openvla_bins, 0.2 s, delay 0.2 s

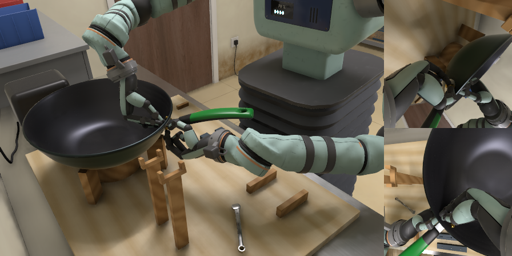R -70 -12 714, 86 51 -4, -45 79 42, 0, tips 10 37 104, 18 38 104, 3 40 105. L -54 -1 721, -73 -64 24, 36 -65 -67, 0, tips 15 -29 91, 16 -45 91, 6 -37 55. Base. Camera 1397, -7 -83 -56

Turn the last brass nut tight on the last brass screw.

128 128 128 128 128 128 0 128 128 128 128 128 128 128 128 128 128 127 127 170 146 119 18 128 129 128 128 126 128 128 128 128 128 128 128
